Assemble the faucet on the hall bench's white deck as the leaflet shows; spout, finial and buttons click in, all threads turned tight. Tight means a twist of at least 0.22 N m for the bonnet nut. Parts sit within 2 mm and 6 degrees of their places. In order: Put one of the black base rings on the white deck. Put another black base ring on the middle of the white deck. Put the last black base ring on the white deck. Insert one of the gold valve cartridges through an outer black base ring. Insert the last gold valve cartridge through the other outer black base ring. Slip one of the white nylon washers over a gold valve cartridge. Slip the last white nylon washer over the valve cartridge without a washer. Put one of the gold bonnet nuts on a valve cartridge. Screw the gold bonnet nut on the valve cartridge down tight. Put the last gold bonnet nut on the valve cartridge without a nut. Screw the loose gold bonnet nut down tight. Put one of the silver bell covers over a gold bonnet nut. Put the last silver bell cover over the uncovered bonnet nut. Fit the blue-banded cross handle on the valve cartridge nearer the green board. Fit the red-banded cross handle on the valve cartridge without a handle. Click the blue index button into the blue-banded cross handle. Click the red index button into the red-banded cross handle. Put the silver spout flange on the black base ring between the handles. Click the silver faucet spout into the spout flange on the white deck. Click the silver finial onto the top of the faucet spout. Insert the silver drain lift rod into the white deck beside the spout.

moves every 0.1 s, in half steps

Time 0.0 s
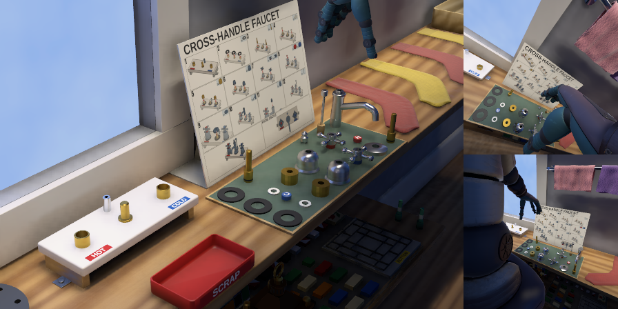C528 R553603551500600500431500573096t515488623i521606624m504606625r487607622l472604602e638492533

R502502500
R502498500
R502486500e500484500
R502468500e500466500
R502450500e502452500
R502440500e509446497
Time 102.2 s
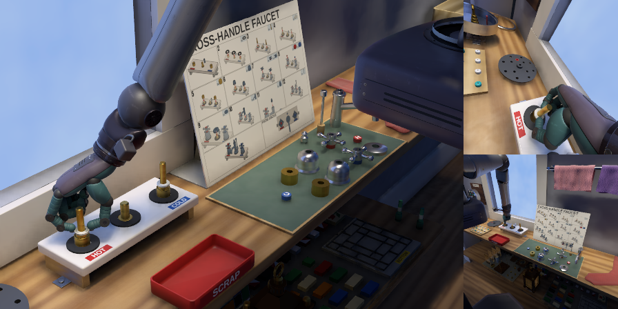C528 R440666492504599486401502487008t518530606i518563608m507544567r490542560l479540555e506538515

hold
Rt500501500i500498499
Rt500499500i500499500
Rt500498500i500502500
Rt500496501i500504500
Rt500497500
Rm500500502r500499501l500500501
Rm500500504r500500502l500500502
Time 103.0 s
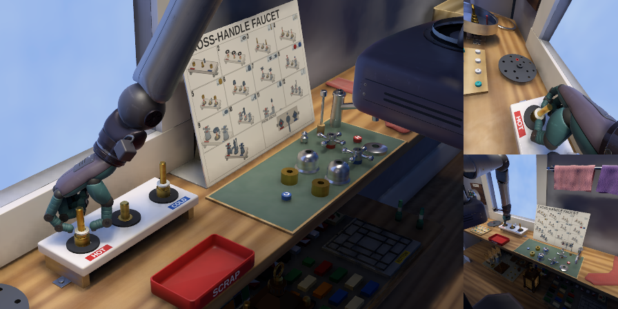C528 R440667492504599486401502487014t517526607i518567608m507543568r490542560l479540555e506538514

Rm500500505r500500502l500500503
Rm500500504r500500502l500500502
R502498500r500500502l500500502
R502494500m500500502r500500502
R502488500r500500502
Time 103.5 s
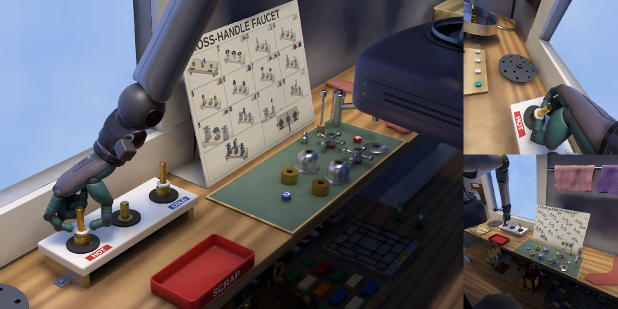C528 R440666492504599486401502487014t518526606i518567608m507543573r490541564l478540558e506538515

R502480500
R502472498r500499501l501499501
R502468498r500499501
R502470500
R504478501
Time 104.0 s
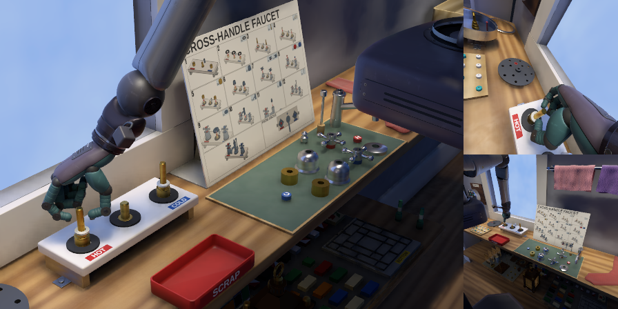C528 R440661492504599486401502487014t518526606i518567608m507543574r490541566l479539559e507533515

R502486500
R502492500
hold
hold
R502500498
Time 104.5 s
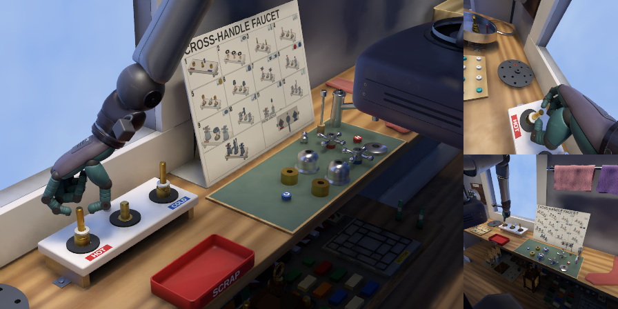C528 R440658492504599486401502487014t518526606i518567608m507543574r490540566l479539559e508531516

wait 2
Rt500499501i499502502
Rt501494509i498509511
Rt500481517i497523517
Rt499469516i498530513
Rt500469507i500524505
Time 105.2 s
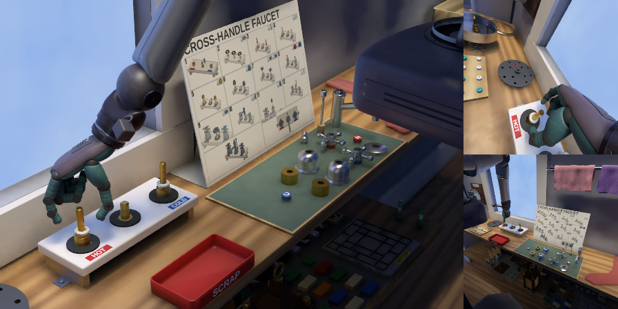C528 R440658492504599486401502487044t518508623i514591625m507543574r490540566l479539559e508531516

Rt498481500i501515499
Rt498491498
hold
hold
R504490501500502500500t500511501i500489501
R508478503500506500500
